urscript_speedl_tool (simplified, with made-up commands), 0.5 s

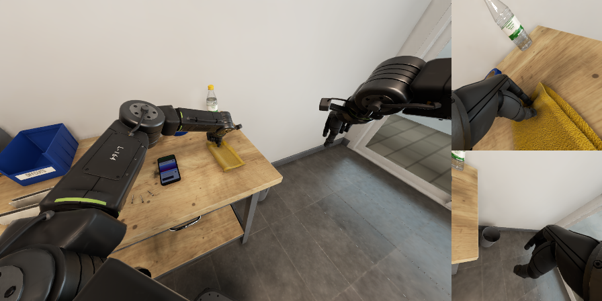R 292 264 351, -1 100 0, 36 0 93, 23, tips 13 15 105, 13 63 106, 5 36 62, -8 34 55, -18 33 50. L -43 481 594, 0 100 0, 48 0 -88, 2, tips 12 -27 106, 14 -46 106, 5 -36 63, -9 -34 56, -18 -33 50. Camera 498, 0 66 75, 100 0 0

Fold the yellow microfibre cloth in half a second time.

right: speedl(in_tool([0.000, 0.000, 0.000, 0.00, 0.00, 0.00]), a=5)
right: rq_move(184)
right: set_thumb([0.000, 0.000, 0.000])
right: set_index([0.000, 0.000, 0.000])
right: set_middle([0.000, 0.000, 0.000])
right: set_ring([0.000, 0.000, 0.000])
right: set_little([0.000, 0.000, 0.000])
left: speedl(in_tool([0.000, 0.015, -0.033, 0.00, 0.00, 0.00]), a=5)
left: rq_move(255)
left: set_thumb([0.005, -0.044, -0.023])
left: set_index([0.008, 0.043, -0.025])
left: set_middle([0.000, 0.000, -0.010])
left: set_ring([0.000, 0.000, -0.007])
left: set_little([0.002, 0.000, -0.007])
